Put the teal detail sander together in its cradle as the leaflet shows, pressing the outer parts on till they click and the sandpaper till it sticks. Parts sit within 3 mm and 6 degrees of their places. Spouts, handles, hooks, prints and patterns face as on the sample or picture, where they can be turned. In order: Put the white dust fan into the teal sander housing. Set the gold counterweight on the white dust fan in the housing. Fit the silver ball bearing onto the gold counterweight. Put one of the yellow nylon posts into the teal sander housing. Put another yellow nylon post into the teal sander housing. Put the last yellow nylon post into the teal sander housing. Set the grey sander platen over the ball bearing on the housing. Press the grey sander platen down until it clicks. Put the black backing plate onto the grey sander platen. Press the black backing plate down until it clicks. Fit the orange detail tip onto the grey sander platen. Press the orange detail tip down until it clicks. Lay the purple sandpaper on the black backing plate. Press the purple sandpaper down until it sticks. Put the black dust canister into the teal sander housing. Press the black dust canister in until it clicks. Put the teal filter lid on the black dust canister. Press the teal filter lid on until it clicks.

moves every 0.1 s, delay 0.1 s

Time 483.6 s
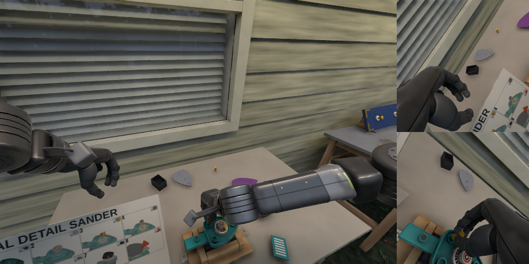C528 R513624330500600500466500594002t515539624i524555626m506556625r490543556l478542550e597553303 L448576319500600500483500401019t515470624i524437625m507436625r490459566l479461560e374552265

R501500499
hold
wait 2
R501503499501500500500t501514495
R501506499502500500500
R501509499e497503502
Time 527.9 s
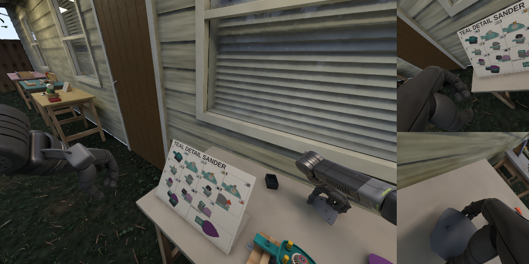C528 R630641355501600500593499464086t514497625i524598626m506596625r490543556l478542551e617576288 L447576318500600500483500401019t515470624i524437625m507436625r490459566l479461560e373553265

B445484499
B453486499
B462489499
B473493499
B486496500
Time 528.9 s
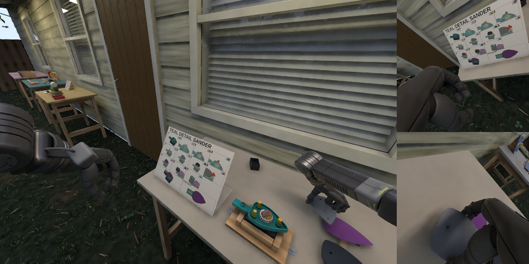C529 R630641355501600499593498465086t514497625i524598626m506596625r490543556l478542551e617576287 L448576319500600500483500401019t515470624i524437625m507436625r490459566l479461560e374553265

hold
Rt502530500m499485499
hold
hold
hold
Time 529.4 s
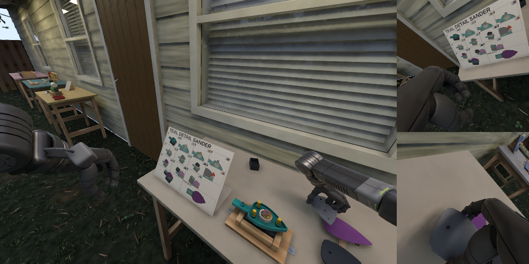C528 R630641355501600500593499464085t515497625i524598626m506596625r490543556l478542551e617576288 L447576319500600500483500401019t515470624i524437625m507436625r490459566l479461560e373553265

R494491497500496500500
R487482495500491500500
R480475494500487500500
R476473493500483500500
R471474492500481500500
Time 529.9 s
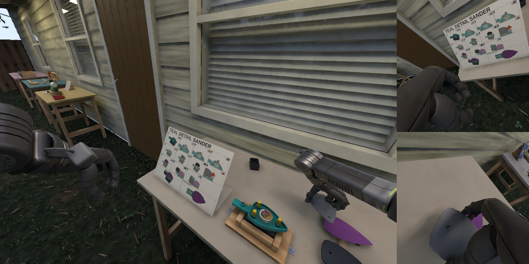C528 R626635354502600500597498475085t515497625i523598626m505596625r490543556l478542551e620574285 L447576319500600500483500401019t515470624i524437625m507436625r490459566l479461560e373553265

R468475491500481500500
R465477491500481500500
R464479491500481501500e504490496
R462483490500481501500e503491497
R462485489500481500500t500530501i500485501e501493499
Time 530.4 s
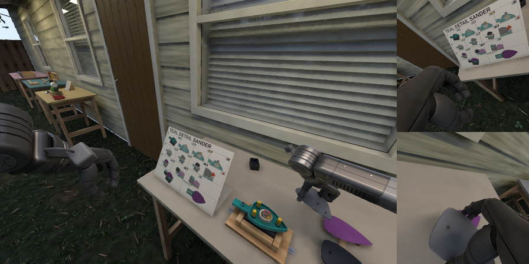C528 R609624350502600501600498509085t515497625i523598626m505596625r490543556l478542551e624569281 L447576319500600500483500401019t515470624i524437625m507436625r490459566l479461560e373553265

R461488489499481500500
R460489490499481500500
R459492490500480500500
R459494490500480501500
R459497489500481501500
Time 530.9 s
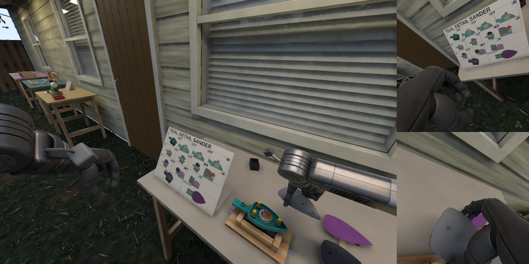C528 R589618345502600501590498543085t514496625i524598625m506596625r490543556l478542551e624567282 L448576319500600500483500401019t515470624i524437625m507436625r490459566l479461560e374553265

R459500489500481500500e492497510
R460503489500481500500
R463506490500482501500
R473510493499486501500
R483513496500491500500
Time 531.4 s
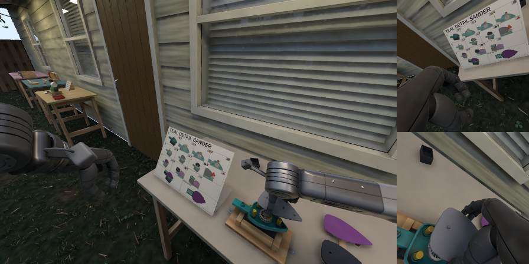C528 R568619340501600502571498570085t514496625i524598625m506596625r490543556l478542551e620567286 L447576319500600500483500401019t515470624i524437625m507436625r490459566l479461560e374553265

R493509497500496500500
hold
hold
Rt502530501i499485502m501485499
hold
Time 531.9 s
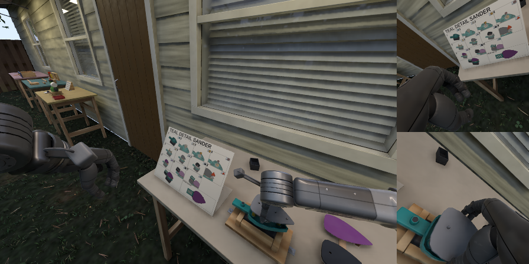C528 R563622339501600501565498576085t514496625i524598625m506596625r490543556l478542551e619569287 L448576319500600500483500401019t515470624i524437625m507436625r490459566l479461560e374553265

hold
hold
R501500500
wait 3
R499501501499501499500
R498503503497501498500t503530501m499485499
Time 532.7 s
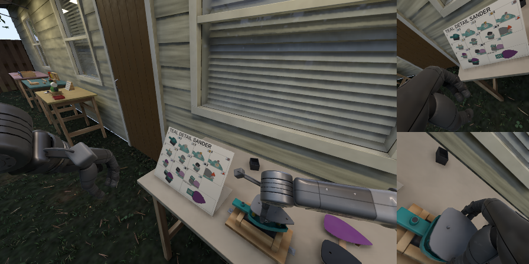C528 R563623339501600501565498576085t514496625i524598625m507596625r490543556l478542551e619569287 L448576319500600500483500401019t515470624i524437625m507436625r490459566l479461560e374553265

hold
hold
R500499499
hold
hold
R500501500
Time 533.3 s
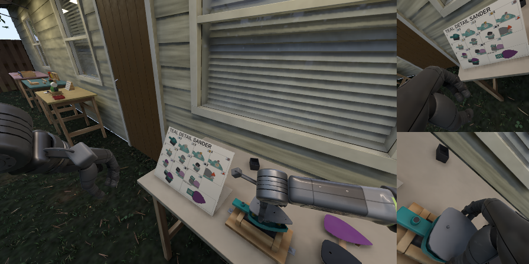C528 R563624340503600499565499576085t515496625i524598625m506595625r490543556l478542551e617569289 L448576319500600500483500401019t515470624i524437625m507436625r490459566l479461560e374553265

R500503500500499500500
R500504499
R500505499
hold
Rt500530501
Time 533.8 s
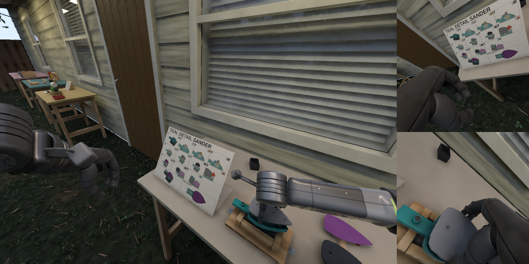C528 R563626340503600499565499576085t515496625i524598625m506595625r490543556l478542551e617570289 L448576319500600500483500401019t515470624i524437625m507436625r490459566l479461560e374553265

hold
R501500499500500501500
hold
hold
R500500499t500515502i499493501m500493500
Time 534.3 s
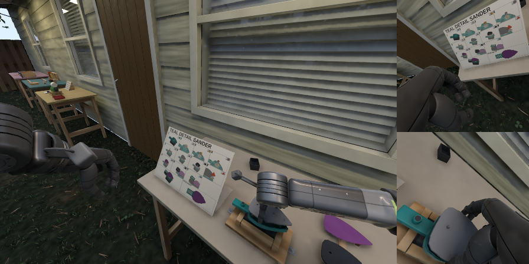C528 R563626340502600499565499576086t515496625i524598625m506596625r490543556l478542551e618570289 L448576319500600500483500401019t515470624i524437625m507436625r490459566l479461560e374553265

R500499499t501500500i499500500m500499500
Rt500499500i500501500m500501500
Rt500499500i500501500m500501500
Rt500499500i500502500m500502500
Rt500498500i500501501m500503500
Rt500495498i500504499m500510500r500500503l500498503
Rt500495499i500504499m500508500r500499504l500499503
Rr500498507l501498506
Rl500500504
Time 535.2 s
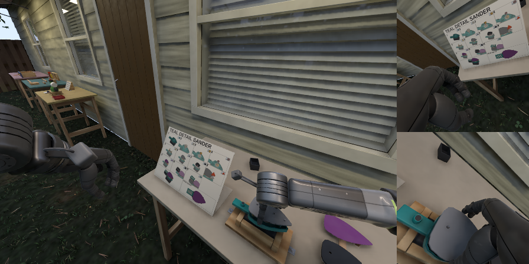C528 R563626339502600499565500576096t515490623i524604625m506606625r490542558l478541553e617570289 L448576319500600500483500401019t515470624i524437625m507436625r490459566l479461560e374553265

Rr500500503l500500503
Rr500500502l500500502
Rr500500502
R500494499
R500487499r500500502l500500501
R498484495
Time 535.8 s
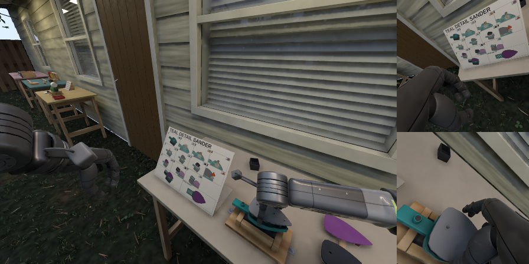C528 R563625339502600499565500576096t515488623i524606624m506606625r490541565l478540558e617570289 L448576319500600500483500401019t515470624i524437625m507436625r490459566l479461560e374553265

R494486487l501499501
R489491478501500501500e498494502
R485495470
R485499470501500501500
R487500475500500501500e494494506
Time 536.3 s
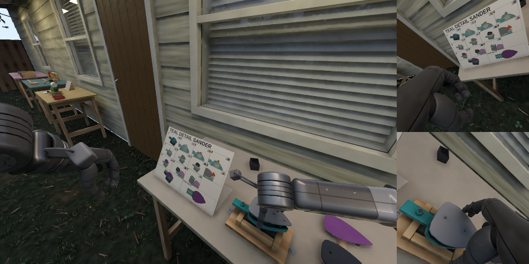C528 R559619332501600500565499576096t515488623i524606624m506606625r490541566l479539559e617567289 L448576319500600500483500401019t515470624i524437625m507436625r490459566l479461560e374553265

R492500484e495490505
R497499493
hold
hold
hold
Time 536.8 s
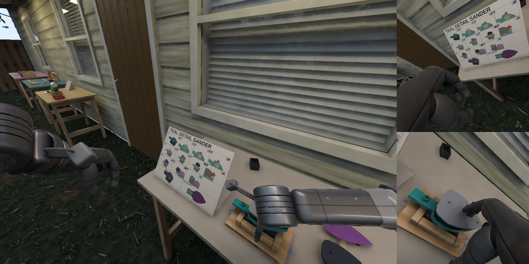C528 R555620324500600500565500576096t515488623i524606624m506606625r490541566l479539559e615565291 L448576319500600500483500401019t515470624i524437625m507436625r490459566l479461560e374553265

hold
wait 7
R500504499
R500509499
R500511499
R500511499
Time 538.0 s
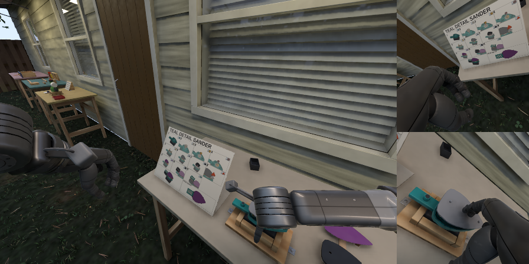C528 R555621325500600500565500576096t515488623i524606624m506606625r490541566l479539559e615566291 L448576319500600500483500401019t515470624i524437625m507436625r490459566l479461560e374553265

R499511499
R499514498m501500501
R500517498
R501520499
R501518499496499503500m502496503
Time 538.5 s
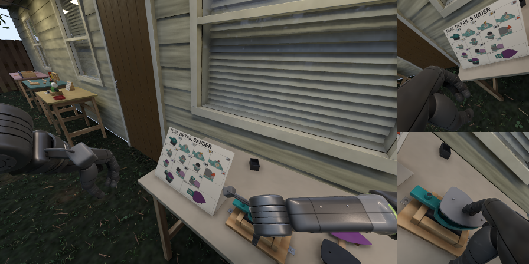C528 R555625325503600504565496576096t515488623i524606624m505610623r490541566l479539559e614569294 L448576319500600500483500401019t515470624i524437625m507436625r490459566l479461560e374553267

R502515500m502495504
R503507501m502494505
R503497502i500498501m502493505
R503489502m502493504e507489494
R502484501i500499500m502494503e507482495
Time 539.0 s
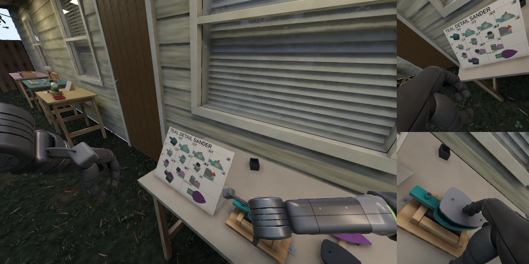C528 R555624325503600504565495576096t515488623i524606624m506608625r490541566l479539559e614569293 L448576319500600500483500401019t515470624i524437625m507436625r490459566l479461560e374553267

R501486500i500501500m501499500e503484497
Rm499503498e502494498
hold
hold
hold
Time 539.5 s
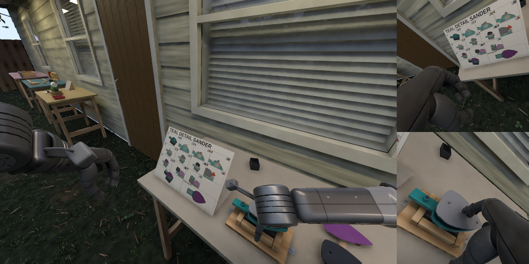C528 R555619325500600500565500576096t515488623i523604625m507605626r490541566l479539559e615564291 L448576319500600500483500401019t515470624i524437625m507436625r490459566l479461560e374553266

hold
hold
R500499499
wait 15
R501498501t500502501i500499501m500498500
R505490506t500501500i500501500m500499500
R513482510
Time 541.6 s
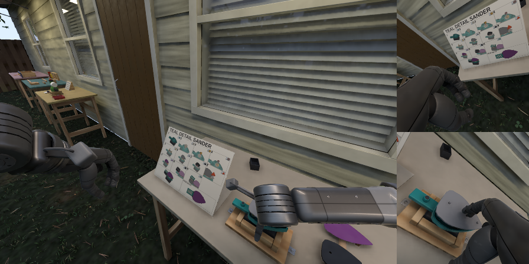C528 R555619325500600500565500576096t515488623i523604625m506605626r490541566l479539559e615564291 L448576319500600500483500401019t515470624i524437625m507436625r490459566l479461560e374553265

R528479510m500501500
R543483507
R553490502
R558499496501500500500e535500446
R557507492e531503443
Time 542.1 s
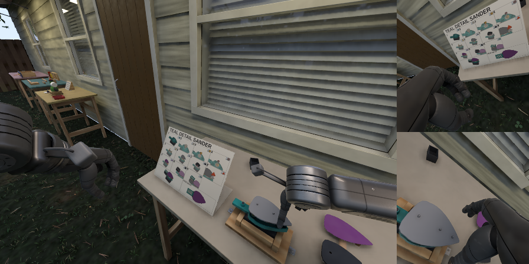C528 R574611329500600500565500576096t516489623i524605624m506606626r490541566l479539559e627561277 L448576319500600500483500401019t515470624i524437625m507436625r490459566l479461560e374553265

R554513489501499499500e524507444
R550519487
R548525485
R544530484
R541534484
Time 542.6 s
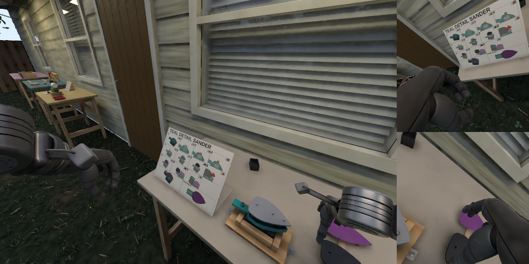C528 R600622323501600501564499577096t515489623i524605624m506606626r490541566l479539559e639564249 L447576319500600500483500401019t515470624i524437625m507436625r490459566l479461560e373553266

R536539483
R530539484
R521535487501500499500
R513528491
R505516496
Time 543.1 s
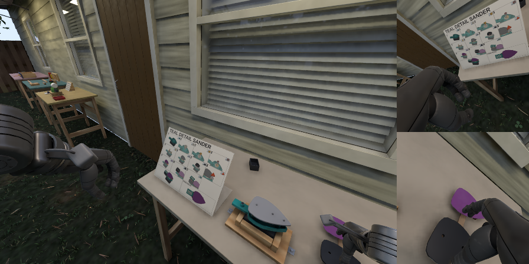C528 R616641315501600502564498577096t515489623i524605624m506606626r490541566l479539559e641565233 L447576319500600500483500401019t515470624i524437625m507436625r490459566l479461560e373553266

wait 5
R499499501
hold
R499499501
R499499501
hold
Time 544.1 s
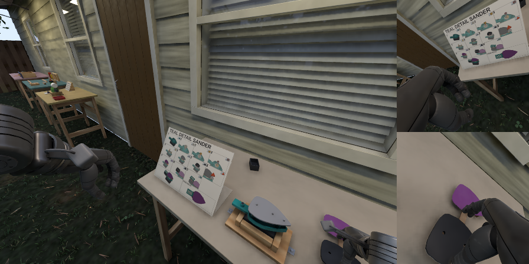C528 R617644315501600502564498577096t515489623i524605624m506606626r490541566l479539559e641565233 L447576319500600500483500401019t515470624i524437625m507436625r490459566l479461560e373553266

hold
R500507500
R501514500
R500518500
R500515501
hold
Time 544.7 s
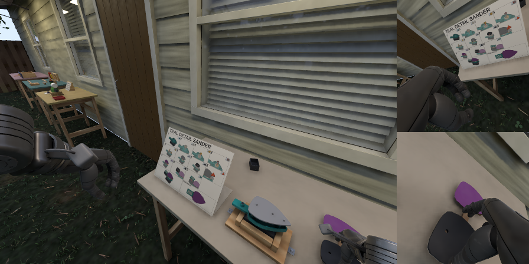C528 R617648315501600502564498577096t515489623i524605624m506606626r490541566l479539559e641566236 L447576319500600500483500401019t515470624i524437625m507436625r490459566l479461560e373553266

R500502500
hold
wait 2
Rt500505502i500495501m500498500
Rt500508502i500493501m500496500
Ri500493501m500496500
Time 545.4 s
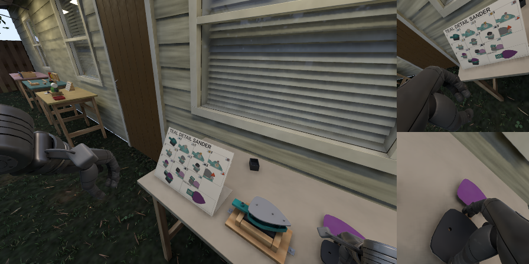C528 R617651315501600502564498577096t516491624i523602625m506605626r490541566l479539559e641566237 L447576319500600500483500401019t515470624i524437625m507436625r490459566l479461560e373553266

Rt500499500i500499500m500496500
Rm500496500
Rm500496500
Rm500495500
Rm500495500
Rt499508502i500496501m500498500r500500499
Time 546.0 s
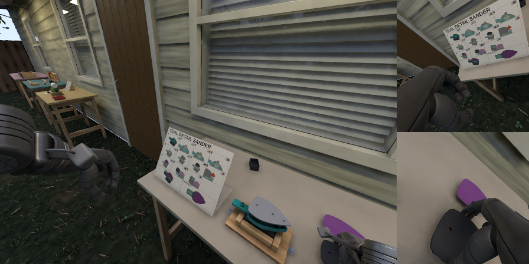C528 R617651315501600502564498577094t516490624i524601625m506598625r490541566l479539559e641566237 L447576319500600500483500401019t515470624i524437625m507436625r490459566l479461560e373553266

Rt500521504i500490502m500494500r500500497l500500498
Rt500532503i499485502m500488500
Rt501532503i499484502m500485500r500500497l501500497
Rr500500497
Rr500500497l501501498
Rr500500497l500500498
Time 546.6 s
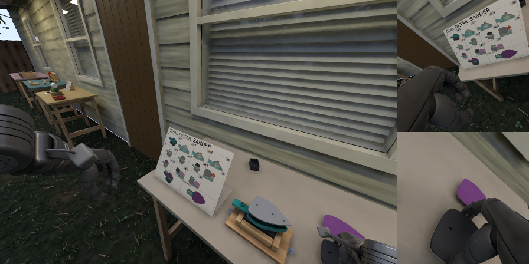C528 R617650315501600502564498577089t515494625i524599625m506598625r490541562l479539556e641566237 L447576319500600500483500401019t515470624i524437625m507436625r490459566l479461560e373553266

Rt501530502r500500497l500500498
hold
Ri499484502r500501497l500501498
hold
hold
Rr499501499l500501499
hold
R500500500
Rt502529502r500501499l500501499
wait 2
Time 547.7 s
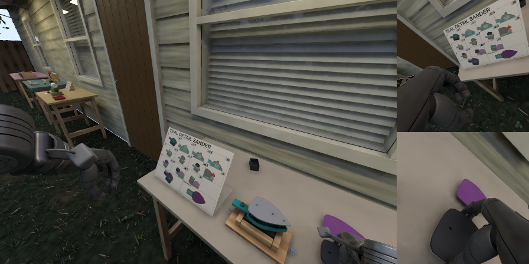C528 R617651315501600502564498577089t515494625i524599625m506598626r490542556l478542551e641566237 L447576319500600500483500401019t515470624i524437625m507436625r490459566l479461560e373553266

R500491500
R500481499
R500468497e500496481
R498459495e500497478
R491452497e500498484
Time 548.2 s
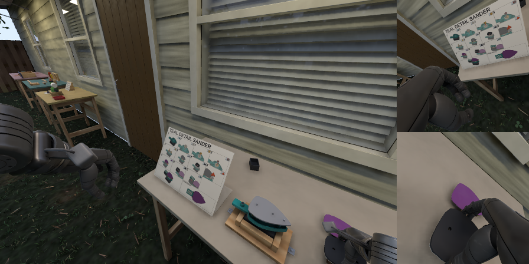C528 R617641313501600502564498577089t516494625i524599625m506597626r490543556l478542551e641565232 L447576319500600500483500401019t515470624i524437625m507436625r490459566l479461560e373552266

R482451502e500499498
R470457509
R461466515
R455476520
R452482523e492497561
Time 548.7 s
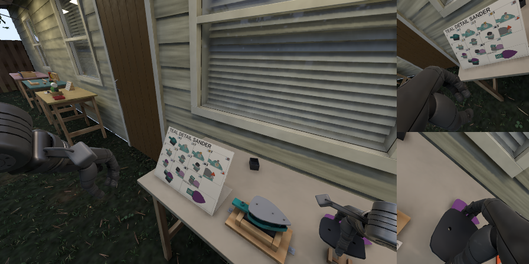C528 R604620317502600502564497577089t516494625i524599625m506597626r490543556l478542551e641564235 L447576319500600500483500401019t515470624i524437625m507436625r490459566l479461560e373553266

R450488525500501500500e486495566
R451493526e481495565
R451499527e475497563
R452501528t500529502i498483502
R453503528
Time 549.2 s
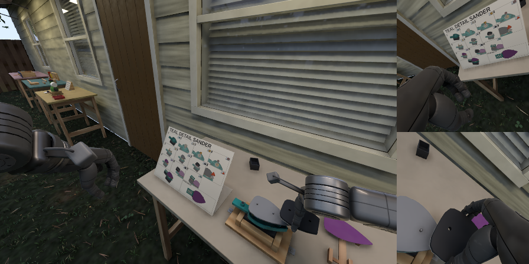C528 R579616330502600502565497576089t516494625i524599625m506597626r490543556l478542551e633563267 L447576319500600500483500401019t515470624i524437625m507436625r490459566l479461560e374553266

R457506527
R466510522
R477511515
R490508507
R498502501
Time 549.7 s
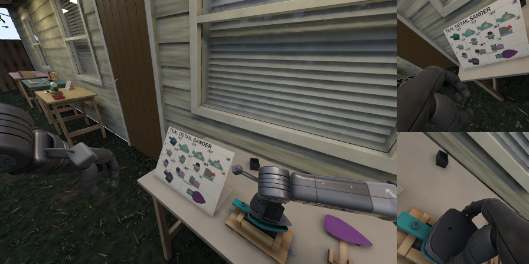C528 R562621341502600502565498576089t516494625i523599625m506597626r490543556l478542551e618565289 L448576319500600500483500401019t515470624i524437625m507436625r490459566l479461560e374553265

hold
hold
hold
Rt499528502i499483502
hold
hold
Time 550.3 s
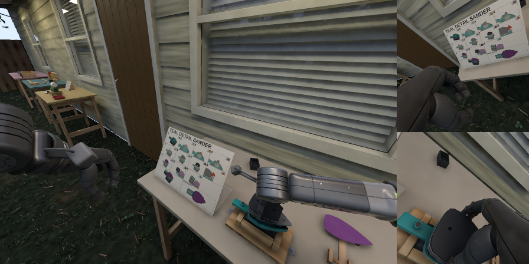C528 R562621341502600502565498576089t516494625i523599625m506597626r490543556l478542551e617566290 L448576319500600500483500401019t515470624i524437625m507436625r490459566l479461560e374553265

hold
R500500498499500500500
R500500497498500500500
R500500498498500500500
hold
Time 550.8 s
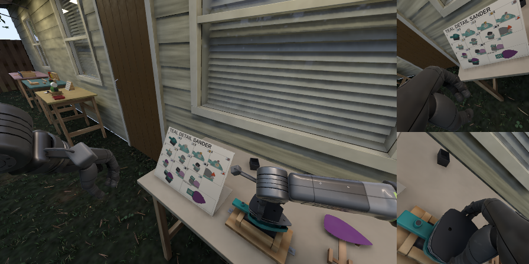C528 R562621340502600500565499576089t515494625i523599626m506597626r490543556l478542551e617566290 L447576319500600500483500401019t515470624i524437625m507436625r490459566l479461560e374553265

hold
R500501500
R499503500500501500500e498499502
R499505499e498499502
R500504499
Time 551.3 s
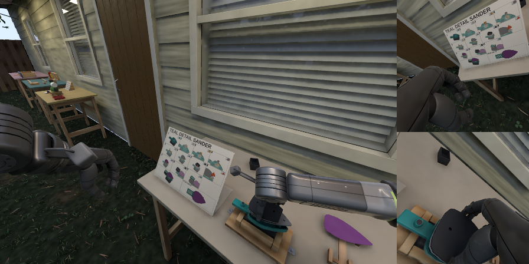C528 R561623341502600499565499576089t515494625i523599626m506597626r490543556l478542551e616566290 L448576319500600500483500401019t515470624i524437625m507436625r490459566l479461560e374553265

Rt502528502
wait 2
R500500499t501514502i499492501m500492500
R499499499t499500500i500499500m500500501
Rt499499500i500501500m500501500
Rt500499500i500501500m500501500
